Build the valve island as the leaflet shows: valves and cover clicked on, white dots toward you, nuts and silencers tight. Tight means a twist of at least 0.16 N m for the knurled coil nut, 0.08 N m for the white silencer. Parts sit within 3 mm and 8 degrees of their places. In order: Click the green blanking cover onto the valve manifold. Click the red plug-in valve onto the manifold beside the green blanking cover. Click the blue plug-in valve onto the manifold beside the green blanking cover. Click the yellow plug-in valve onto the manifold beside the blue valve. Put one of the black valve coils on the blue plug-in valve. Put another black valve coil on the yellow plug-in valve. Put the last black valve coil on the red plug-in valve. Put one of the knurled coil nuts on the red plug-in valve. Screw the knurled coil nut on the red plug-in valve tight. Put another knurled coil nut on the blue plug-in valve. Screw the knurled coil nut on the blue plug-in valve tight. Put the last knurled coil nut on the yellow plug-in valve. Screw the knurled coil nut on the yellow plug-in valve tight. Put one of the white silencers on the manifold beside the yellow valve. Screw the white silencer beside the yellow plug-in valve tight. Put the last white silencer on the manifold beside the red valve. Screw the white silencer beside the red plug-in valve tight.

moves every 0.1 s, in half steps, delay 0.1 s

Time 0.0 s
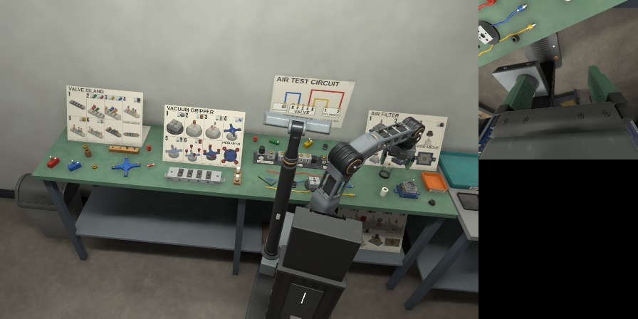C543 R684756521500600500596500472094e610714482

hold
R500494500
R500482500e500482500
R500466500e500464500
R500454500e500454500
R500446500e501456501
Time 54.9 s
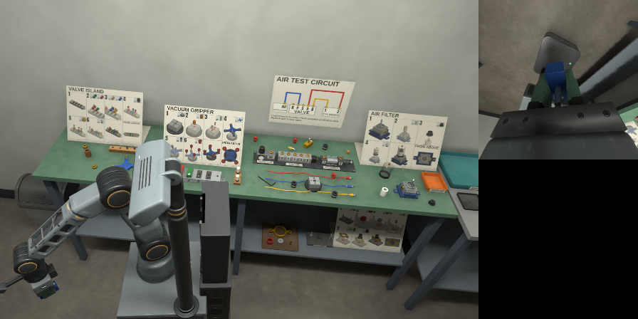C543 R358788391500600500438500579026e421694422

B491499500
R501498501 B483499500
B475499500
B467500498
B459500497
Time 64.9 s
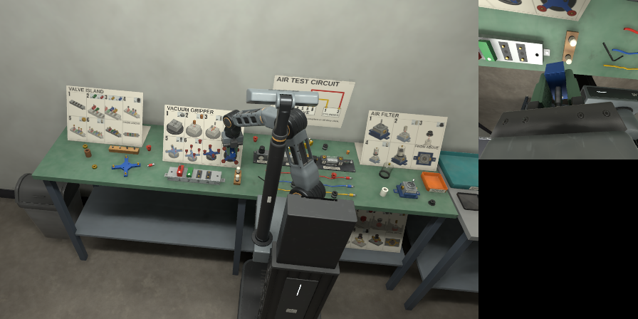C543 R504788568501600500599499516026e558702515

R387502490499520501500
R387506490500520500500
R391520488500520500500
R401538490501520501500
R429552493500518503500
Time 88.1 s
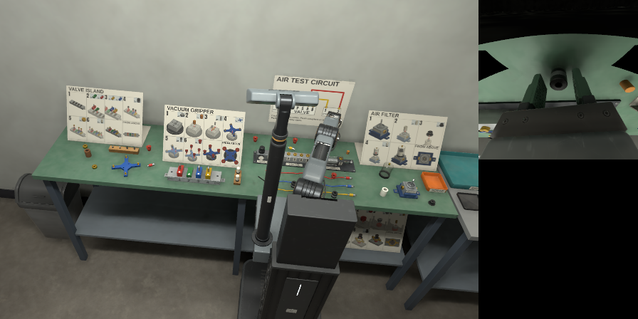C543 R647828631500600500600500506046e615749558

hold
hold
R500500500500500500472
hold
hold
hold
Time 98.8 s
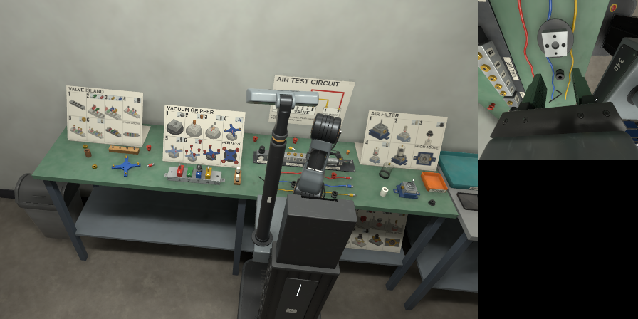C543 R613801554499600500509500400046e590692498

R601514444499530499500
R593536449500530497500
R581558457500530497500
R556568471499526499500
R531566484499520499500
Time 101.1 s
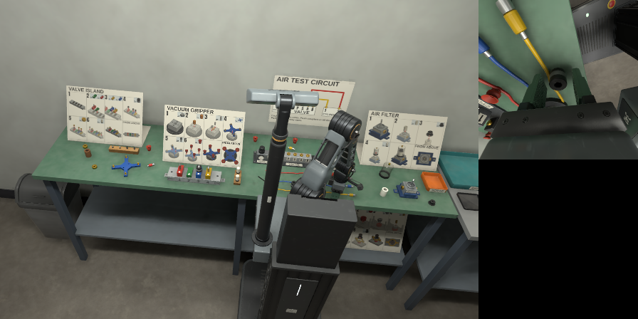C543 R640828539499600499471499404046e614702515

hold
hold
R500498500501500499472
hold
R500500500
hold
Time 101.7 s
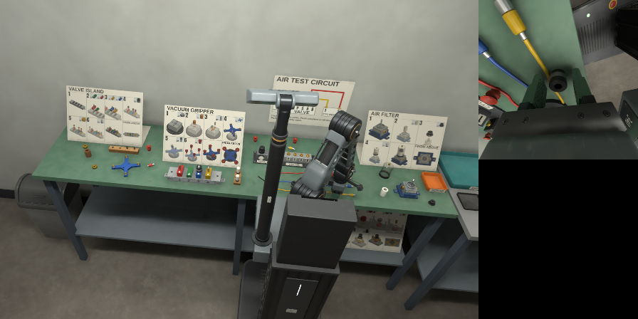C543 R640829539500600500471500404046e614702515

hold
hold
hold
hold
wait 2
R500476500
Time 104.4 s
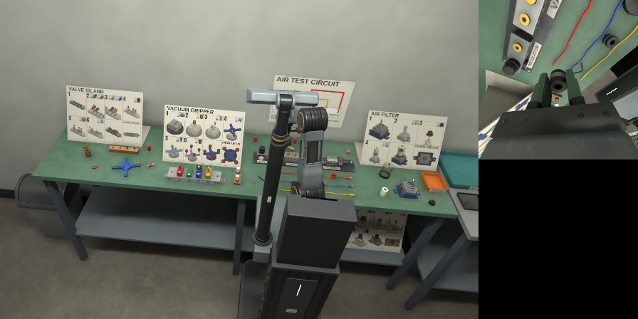C543 R568797583500600500561499421027e582697516

R381500495499468501500
R383502488499470501500
R381502481500470500500
R382502476501468501500
R383500471500468503500
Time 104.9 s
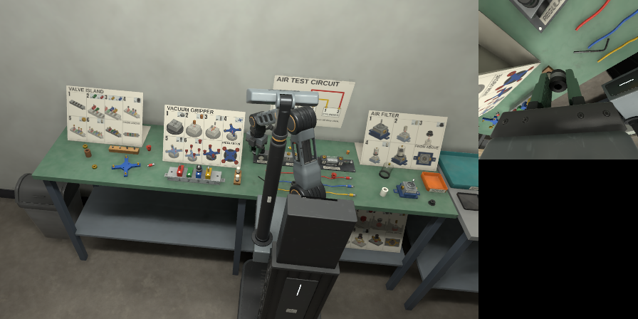C543 R534797580501600500582499443027e569700519

R386502469499470501500
R386502469500470500500
R386502469500468500500
R385500467499468501500
R385502467499470501500
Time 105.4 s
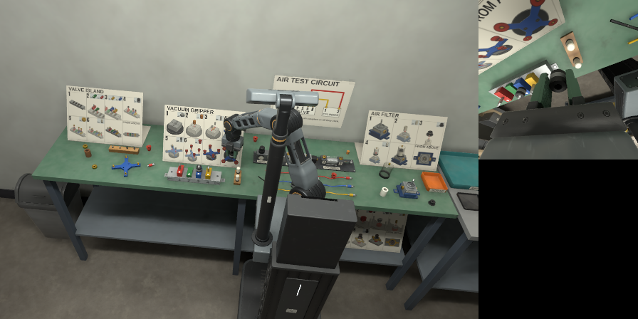C543 R505797572501600500595499468027e555705519

R387502470501470501500
R404502473501474501500
R424502479499480501500
R449504485499486501500
R470504492500492500500
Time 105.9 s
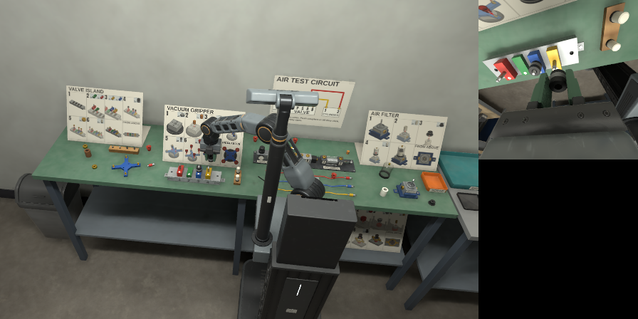C543 R482797566501600500599499488027e544712520

R487502496501496501500
hold
hold
hold
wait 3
R504508499
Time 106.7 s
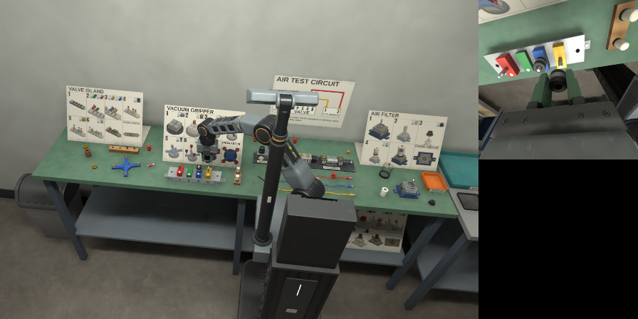C543 R481798565500600500599500489027e543713520

R506518497
R506524497499500499500
R504524499
R501522499
R501518499
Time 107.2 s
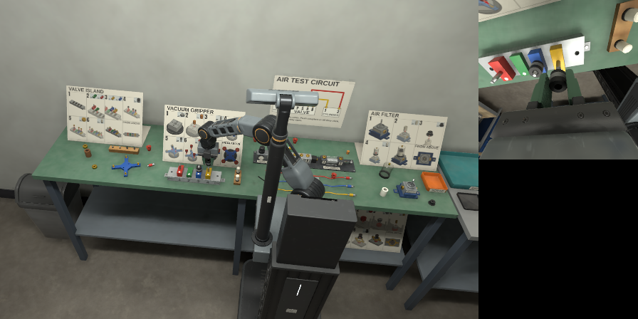C543 R482803565501600499599499489027e542714520

R500516500
R500518500
R500520500
R501522499
R500524500
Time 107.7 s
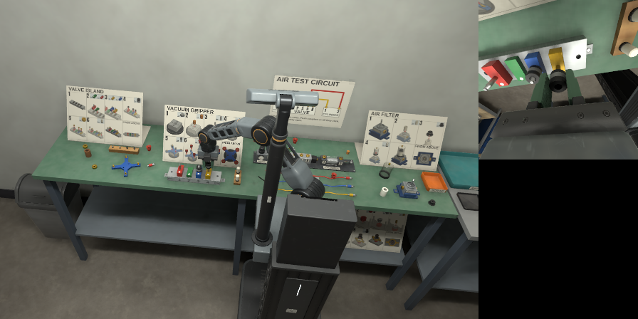C543 R482808565501600499599499489027e540716521

R501528501
R501528501
R501522501
R501516501
R501510501
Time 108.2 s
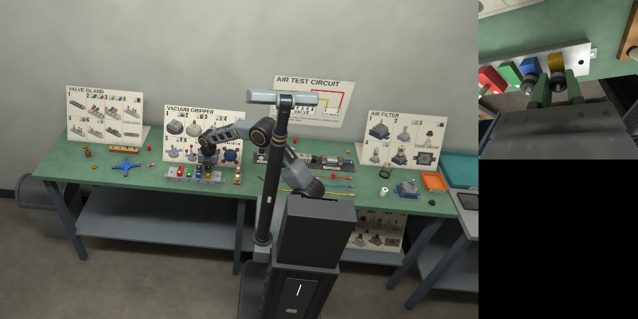C543 R482815564501600499599499490027e539718523

hold
hold
R500500500
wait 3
R501500501500500500514
R501500501500500500509
hold
hold
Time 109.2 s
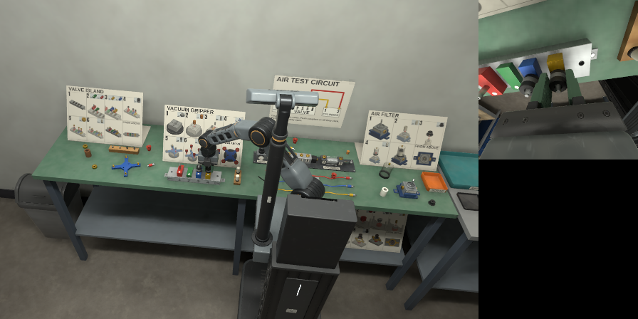C543 R482815564501600500599499490031e538718523

hold
hold
R500492500
R500474500
R504448501
R514420500
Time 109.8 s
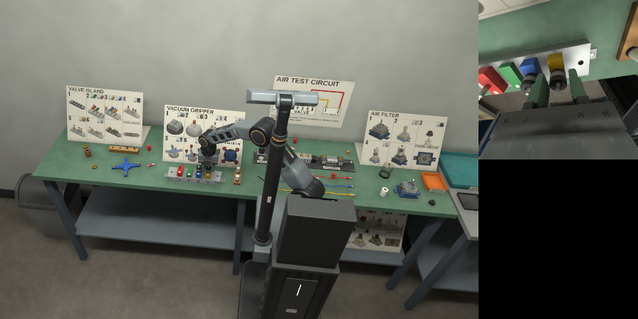C543 R482811565501600500599499490036e540716522

R530410502
R555418502
R578438503
R595462503500502500500
R602482504
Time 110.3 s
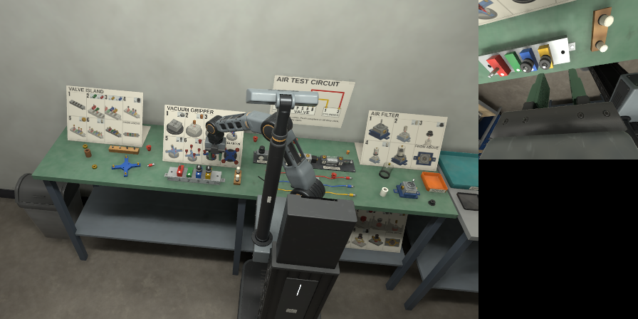C543 R495792565500600500599500489036e555704515

R607494504
R609498506
R610500505
R607502504
R607502504
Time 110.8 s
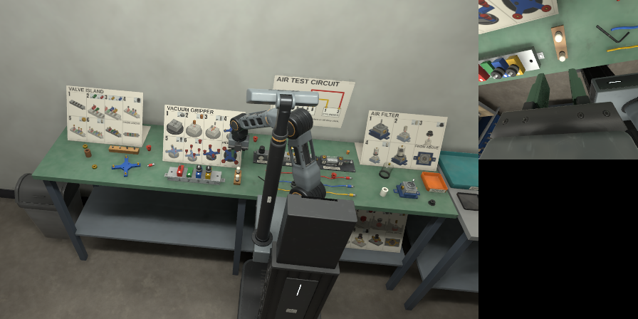C543 R523790566500600500599500489036e570696509

R599500504
R581500503
R554500504
R525500503
hold
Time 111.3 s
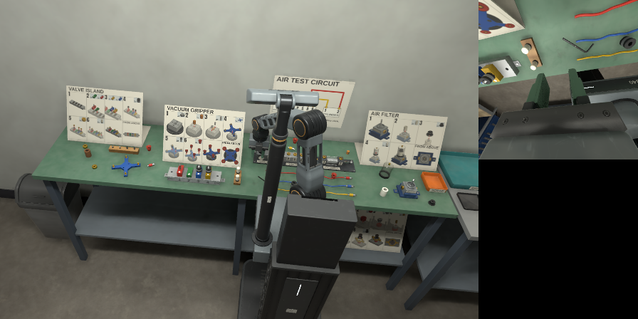C543 R543790567500600500599500489036e577694505

hold
R500500500
B493500500
B480500500
R500500497501502501500 B463500500
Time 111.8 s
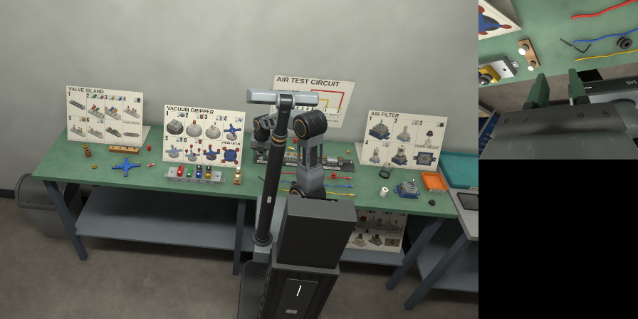C543 R543791564500600499599499489036e577694502

B451500501
B446500501
B447500501
R500500500 B454500500
B466500500
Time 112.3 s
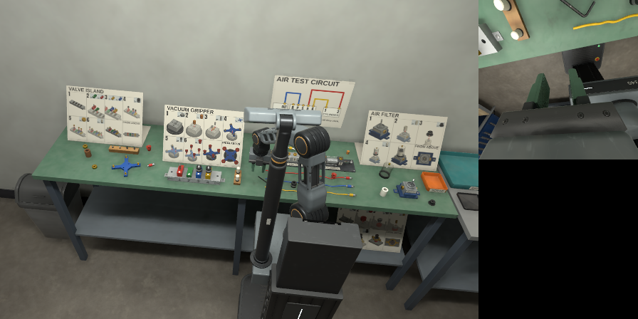C543 R540791538500600500599500488036e574694476

B483500500
hold
hold
hold
hold
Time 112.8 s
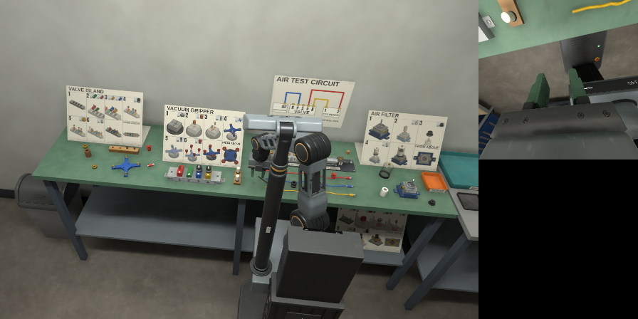C543 R540791534500600500599500488036e574694472

R522500509500502500510
R548500521500504500500
R577500531500506500500
R598500538500506500500
R608500543500508500500
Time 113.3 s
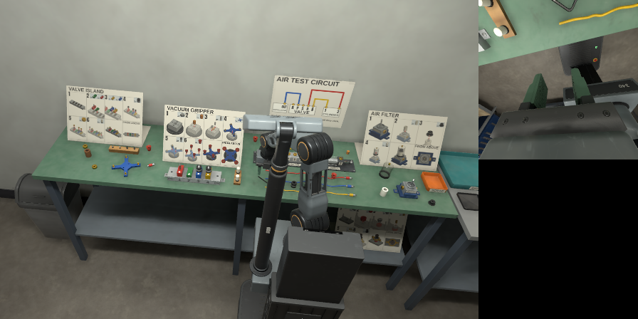C543 R554791539499600500599501484046e577694473

R610500544500508500500
R610504544500508497500
R608510543500508497500
R603530540500508497500
R591554537501508499500
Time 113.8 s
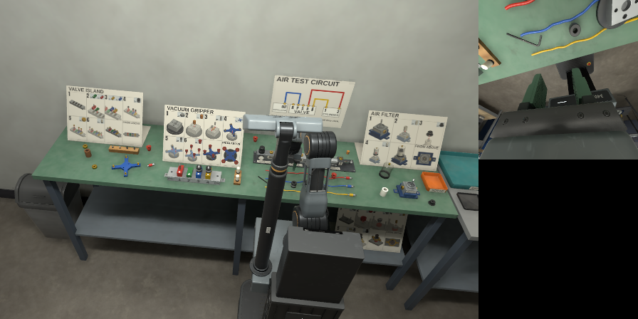C543 R582793550499600500597501477046e583696481

R566582528501508499500
R542598518500508500500
R518594507499506499500
R506578503500504497500
R500552500501504499500
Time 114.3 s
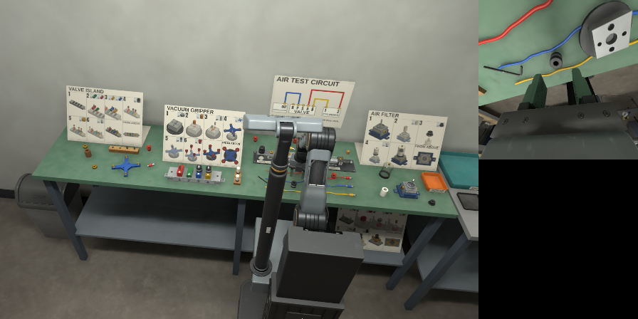C543 R592815555500600499596500471046e587704497

R500530500
R500512500
hold
hold
hold
hold
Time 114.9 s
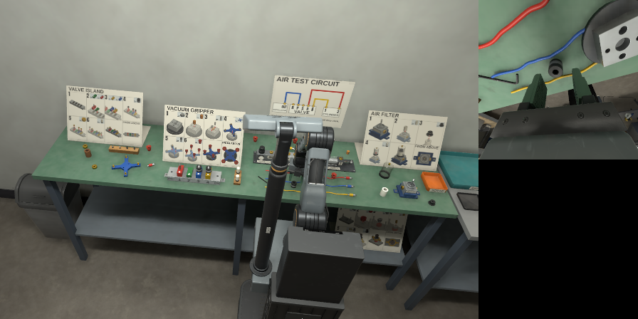C543 R592819554500600500595500470046e587705499

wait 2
R496510501
R493518501
R493522501
R496522501
R499528501
R500530500
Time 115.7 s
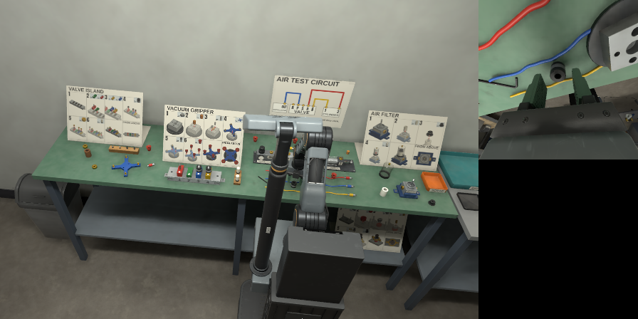C543 R591824555500600499595500470046e587708503

R500526500
R500516500
hold
hold
R500500500500500500473
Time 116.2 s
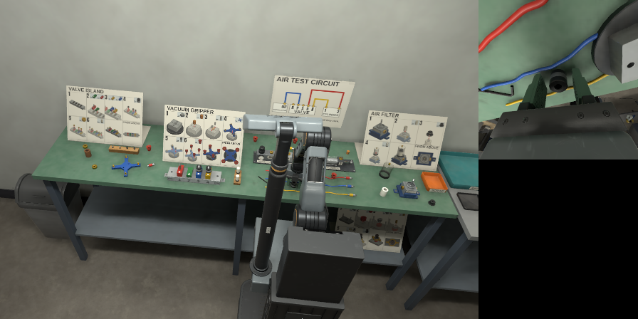C543 R591829555500600500595500470046e587710506

hold
R500500500
hold
hold
hold
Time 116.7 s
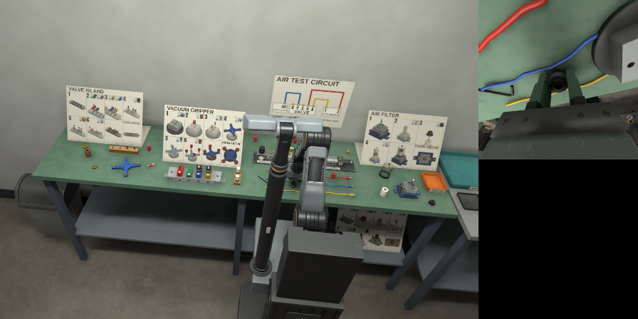C543 R591829555500600499595500470027e587710506

hold
hold
R500478500
R500452500
R501420499500498500500
R501400499500496500500
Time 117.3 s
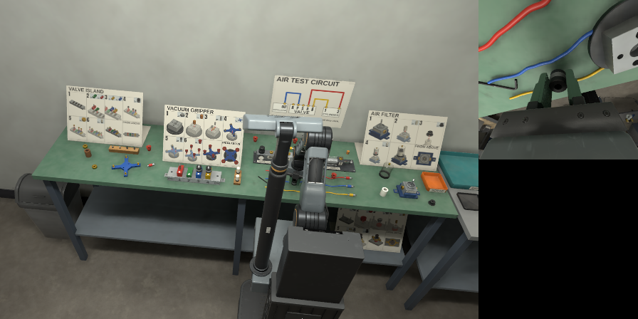C543 R591820555500600500596500471027e586706500

R503390497500496500500
R509392494500496500500
R527400485500494500500
R546410472
R567436457499496499500
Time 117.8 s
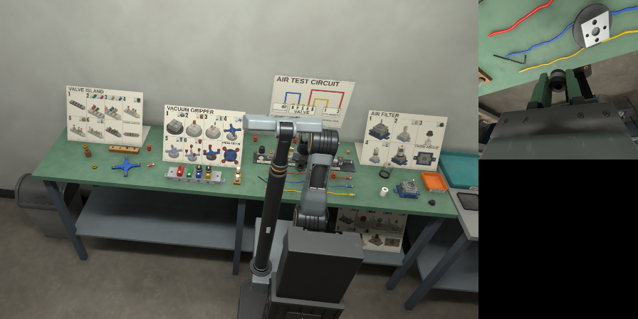C543 R596793552500600500597501475027e587696481

R583460448499496499500
R593482443499494499500
R596496441
R596502441500496500500
R596502441500496500500
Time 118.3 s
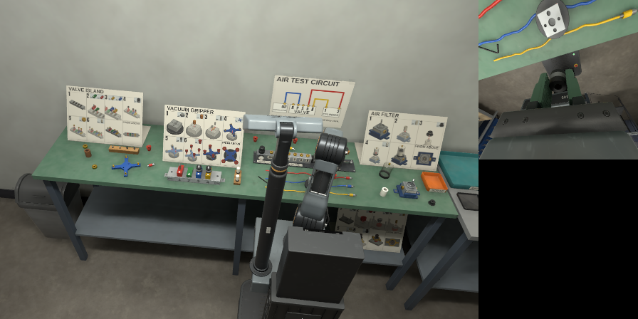C543 R619787537499600500598501479027e590693471

R597502439499496499500
R593502441499496499500
R576500452499496499500
R556500465
R531502484500498497500
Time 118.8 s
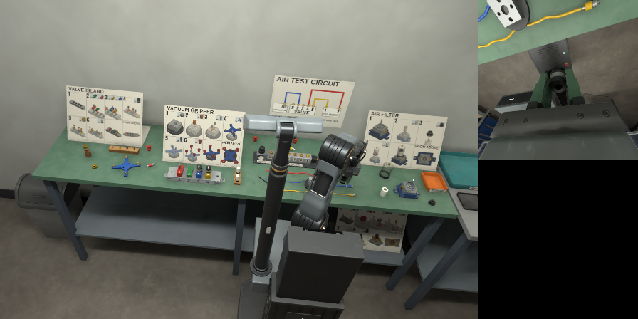C543 R639787524499600500598501482027e594693468

R513502493
hold
hold
hold
B499500503
B499500509
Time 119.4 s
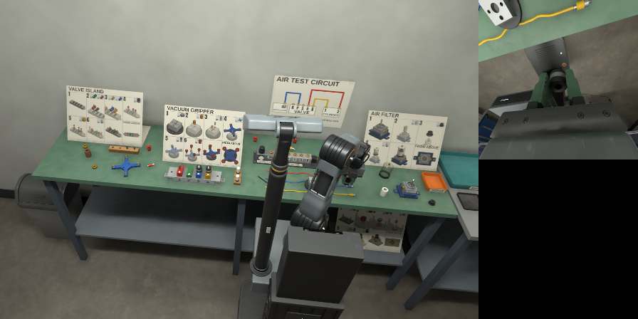C543 R641788523500600500598500482027e594693468

B498500517
B498500525
R499500501 B497500531
B496500537
B495500543
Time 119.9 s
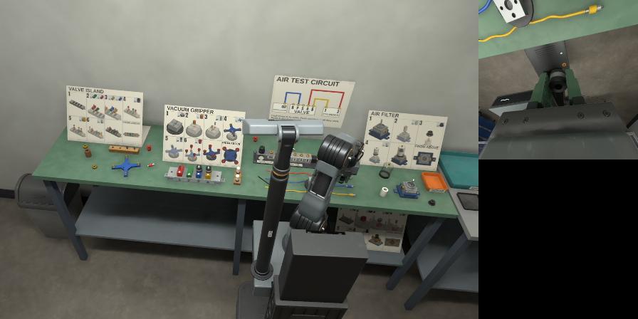C543 R633788527500600500600500492027e591693468

B495500549
B495500555
B494500560
B493500565
B492500569
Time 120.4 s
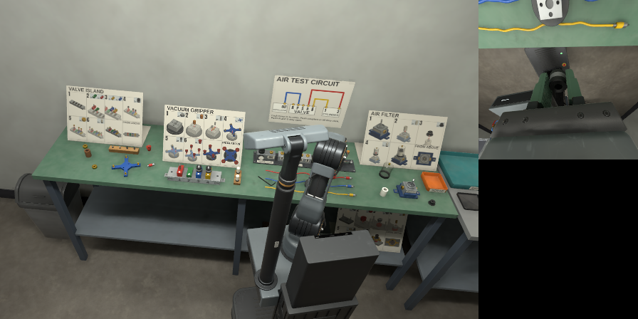C543 R614788532500600500599500512027e586693466

R499500501 B492499574
B492499578
B492499581
B491499583
B491499585
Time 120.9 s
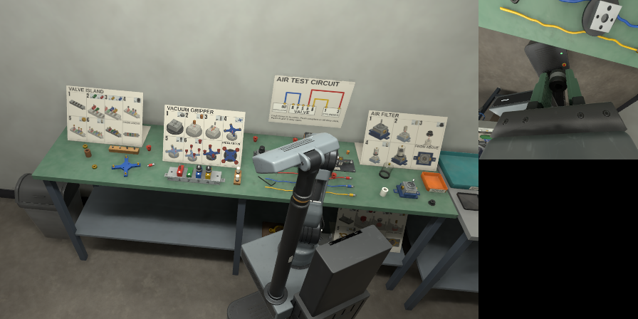C543 R587788534500600500592500539027e578693462

B491499587
B491499588
B491499589
R500498497500498500500 B491499589
B490499589
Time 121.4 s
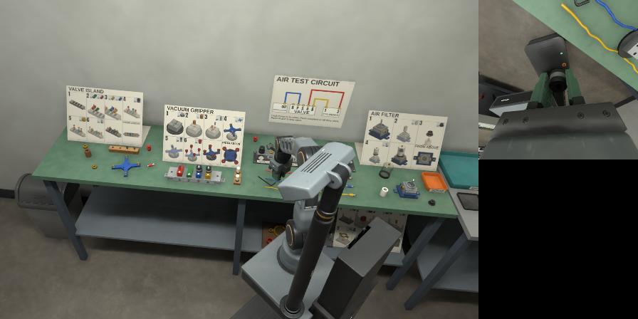C543 R557788526500600500575500566027e572693455

R500500500 B490499587
B491499585
B492499583
B492499580
B492499577
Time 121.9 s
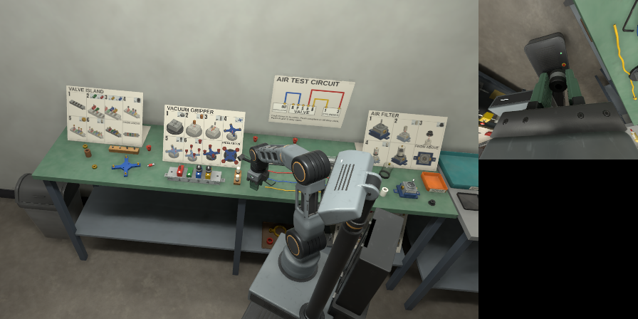C543 R532788510500600500551500586027e568693446

B492499573
B493499569
B493499564
B494499560
B494499554
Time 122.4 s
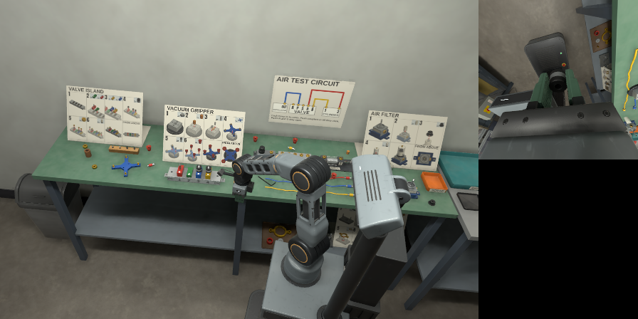C543 R518788493500600500530500595027e567693440

R501500501 B495499548
B496499542
B497499536
B497499530
B498499523
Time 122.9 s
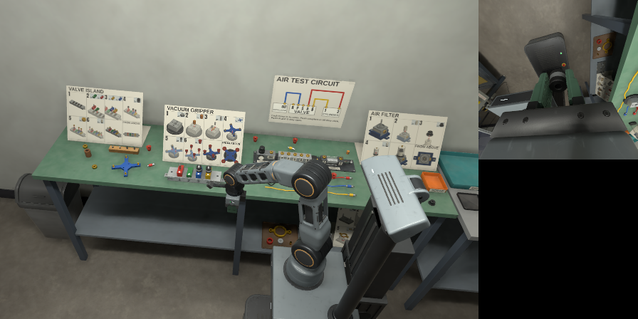C543 R510788479500600500513500599027e567693435

R500498500500502500500 B498499516
R500500503 B499499509
R501500501 B501499504
B505499501
B511499500
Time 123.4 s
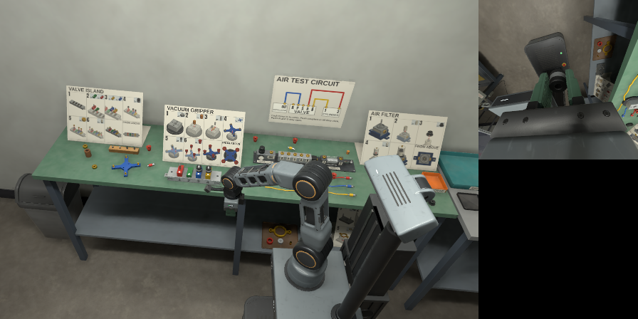C543 R509788477500600500511500599027e567693434

B519500501
B526500503
B532500505
B539500505
B545500505
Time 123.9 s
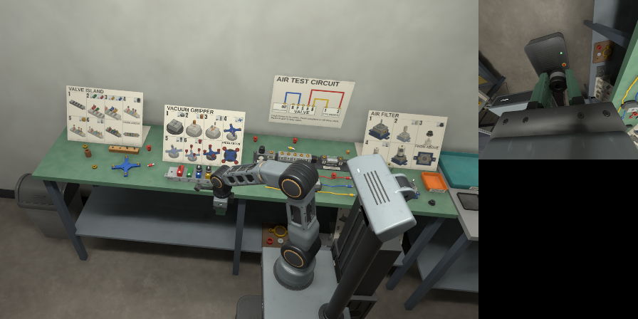C543 R497788478500600500512500599027e556693434

B550500505
B555501505
B560501505
B565501504
B568501502
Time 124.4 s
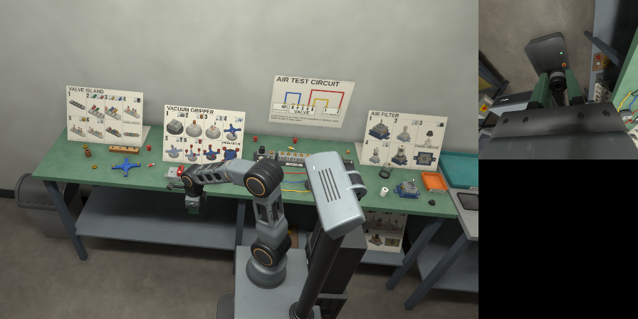C543 R465788479500600500511500599027e522693436

B571501502
B573501501
B574501500
B575501500
B576501499
